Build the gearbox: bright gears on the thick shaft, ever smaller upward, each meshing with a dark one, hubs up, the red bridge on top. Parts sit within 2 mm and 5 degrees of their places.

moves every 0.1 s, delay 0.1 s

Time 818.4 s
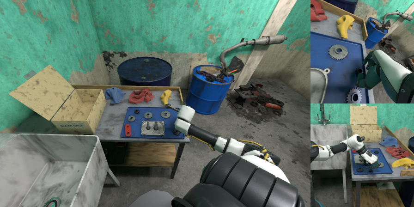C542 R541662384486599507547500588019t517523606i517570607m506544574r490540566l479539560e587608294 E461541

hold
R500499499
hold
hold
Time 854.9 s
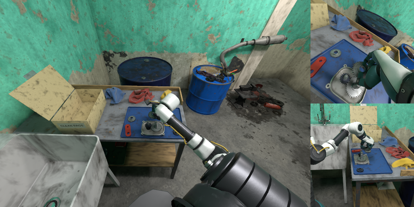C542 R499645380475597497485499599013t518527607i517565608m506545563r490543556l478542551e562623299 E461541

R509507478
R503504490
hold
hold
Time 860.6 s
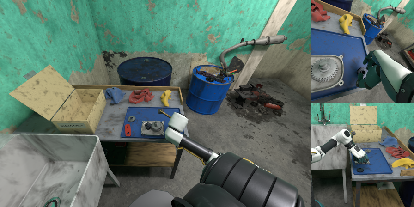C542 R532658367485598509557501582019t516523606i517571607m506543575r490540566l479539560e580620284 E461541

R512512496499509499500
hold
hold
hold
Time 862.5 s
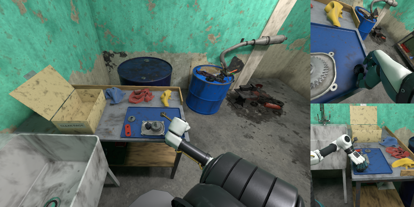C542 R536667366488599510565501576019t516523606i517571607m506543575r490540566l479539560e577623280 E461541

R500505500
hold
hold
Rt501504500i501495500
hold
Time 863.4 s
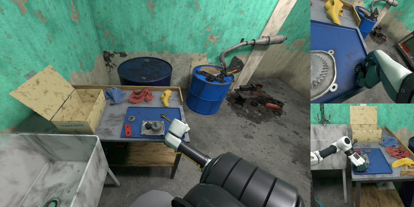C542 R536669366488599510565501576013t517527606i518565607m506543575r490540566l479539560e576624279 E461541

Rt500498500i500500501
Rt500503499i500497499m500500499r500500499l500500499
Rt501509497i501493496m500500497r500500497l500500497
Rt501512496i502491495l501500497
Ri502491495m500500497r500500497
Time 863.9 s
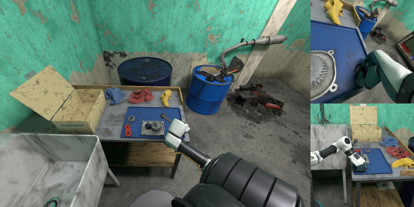C542 R536669366488599510565501576010t517528606i518562607m507543573r490540565l479539559e576624279 E461541

Rt501511496i502489495m500500497r500500497l501501498
Rt501508497i502490496m500500497r500500497l501500498
Rt500504498i501493497m500500497r500500497l500500498
Rm500500497r500500497l500500498
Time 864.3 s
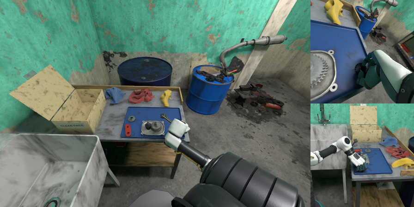C542 R536669366488599510565500576009t517529606i518563608m507543570r490540562l479540556e576624279 E461541

Rt500503498m500500497l500500498
R499495500500497500500m500500497r500501497l500501498
R498486500500492500500t500505498i501492497m500500497l500501498
R496477501501487500500
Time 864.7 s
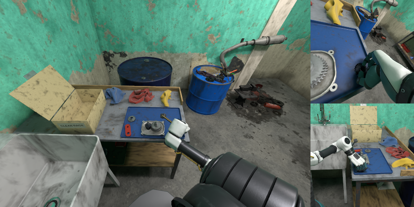C542 R536669366488599509564501576009t518529607i518563608m507543566r491540559l479540553e577624279 E461541

R493472501501483500500t500505497i502491496m500501498r499501499l500501499
R489473501500481500500t500506497r499501499l500501499
R485475502500480500500t500507496i502490495
R481478503500480500500t500508496i501489494m500501499r500501499
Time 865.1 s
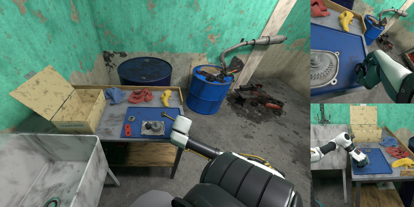C542 R534659367486599508547500588009t518529607i518563608m507544563r490542557l478541551e588611285 E461541

R478481503500481500500t501509495i502488493
R476483503500481500500r500501499
R475485504500480500500
R474487505500480500500
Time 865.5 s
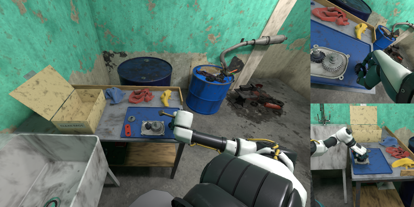C542 R526652367485599503522500598010t518529607i519563608m507545562r490542556l478542551e594599293 E461541

R473489505500480500500
R472491504500480500500
R472492504500481500500
R472494505500481500500
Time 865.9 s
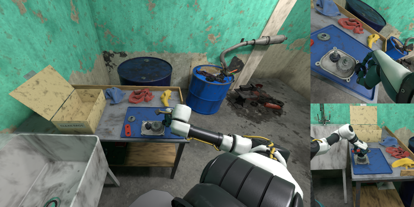C542 R516648369485599499494500600010t518529607i519563608m507545562r490543556l478542551e590603296 E461541

R472495505501480500500
R472496504501480500500
R472497504500480500500
R472497504500481500500
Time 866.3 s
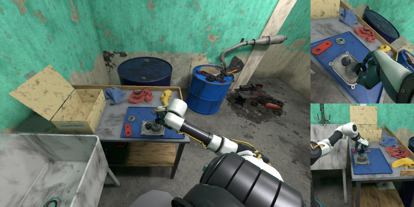C542 R506647371486599495468500595010t518529607i519563608m507545562r490543556l478542551e580613296 E461541

R472498504500480500500
R472500503501481500500
R474503503501484500500
R481503502500489500500
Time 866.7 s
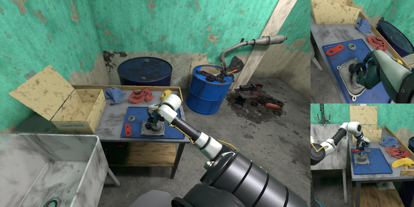C542 R495647373488599491444500583010t518529607i519563608m507545562r490543556l478542551e567621299 E461541

R490500501500494500500
hold
hold
hold
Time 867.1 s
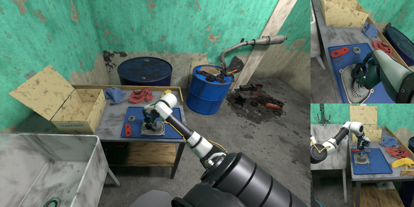C542 R490648373489599490435500576010t518529607i519563608m507545562r490543556l478542551e560623300 E461541

hold
hold
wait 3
R500498498
hold
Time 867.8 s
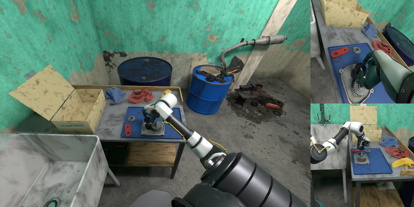C542 R490648373488599490435500576010t518529607i519563608m507545562r490543556l478542551e560623300 E461541

R500498498
hold
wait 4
R500500499500503500500
R500502499500505500500
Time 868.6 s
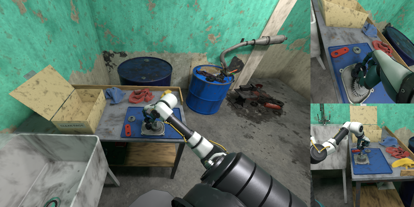C542 R491648373488599490435500576010t518529607i519563608m507545562r490543556l478542551e561623300 E461541

R500507499500505500500
R500511499
R499514499
R499514499
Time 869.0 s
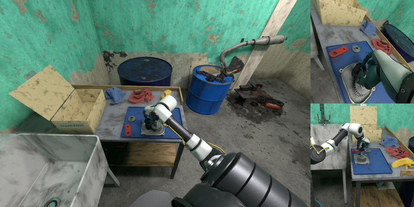C542 R491651373488599491440500580010t518529607i519563608m507545562r490543556l478542551e559625298 E461541

R500512499
R500508499
R500503499
hold
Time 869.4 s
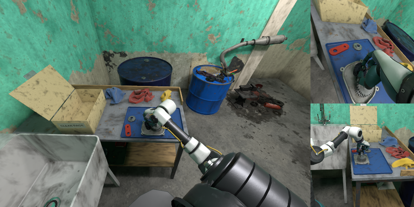C542 R491656373488599491440500580010t518529607i519563608m507545562r490543556l478542551e558627296 E461541

hold
R500499499t501507497i501491495
Rt500502499i500497499
Rt500499500i500501500
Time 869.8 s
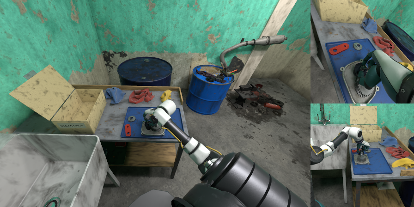C542 R491657373488599491440500580010t518529607i519563608m507545562r490543556l478542551e558627295 E461541

Rt500496500i500503500
Rt499494500i500505500
Rt499494500i499506499m500499505r500500503l500499504
Rt499498500i498506499m500498507r500499503l500499503
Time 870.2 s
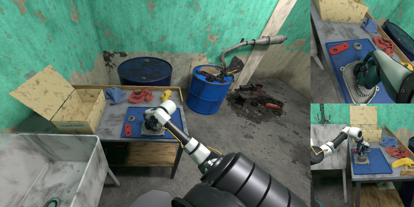C542 R491657373488599491440500580015t518526607i519566608m507545562r490543556l478542551e558627295 E461541

Rm500499508r500498507l501498506
R499496499t499497500i498504500m500500506r500499503l500499503
R498487500500502500500t499496500i499502500m500500505l500500503
R496477501500504501500t499497500r500500502l500500502
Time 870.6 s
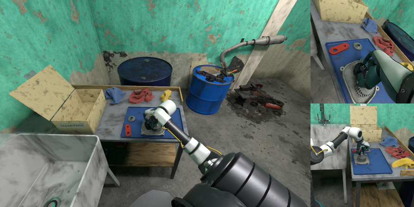C542 R491657373488599491440500580020t517523607i517572607m507544571r490541562l479540556e558627296 E461541

R490474505499506501500t500499500r500500503
R483480510499508502500r500500502
R472492517498511503500r500500502l501500501
R464503522498514503500r500500502
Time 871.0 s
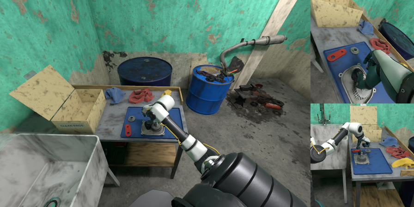C542 R487649375486599491446500584023t516520607i516573608m507543574r490541564l478540558e553627299 E461541

R459512525498516503500
R459518525499516503500t500504500i500496500r500499501l500499501
R461522523500516503500t500503499i500497499
R464524521500515503500t500505499i500496499m500500499r500500499l500500499
